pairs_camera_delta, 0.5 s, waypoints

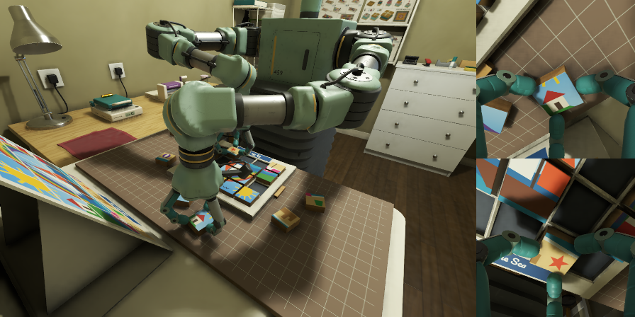R -14 -22 695, -6 85 53, -81 -35 47, 43, tips 0 -27 132, 28 13 132, -28 14 133. L -79 130 456, -5 85 52, 68 41 -61, 48, tips 0 32 136, 28 -15 133, -28 -14 133. Base. Camera 377, 4 -86 -52

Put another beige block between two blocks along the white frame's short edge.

R: position x=-1 y=-2 z=-1 grip=+4 thumb thumb_x=+0 thumb_y=-3 thumb_z=+0 index index_x=+2 index_y=+1 index_z=+3 middle middle_x=-2 middle_y=+1 middle_z=+2 | L: position x=+0 y=+0 z=+0 rotation rx=+0.0 ry=+0.0 rz=-0.1 grip=-18 thumb thumb_x=+0 thumb_y=-9 thumb_z=-6 index index_x=-13 index_y=+6 index_z=-6 middle middle_x=+14 middle_y=+7 middle_z=-6 | base forward=+0 left=+0 turn_left=+0.0
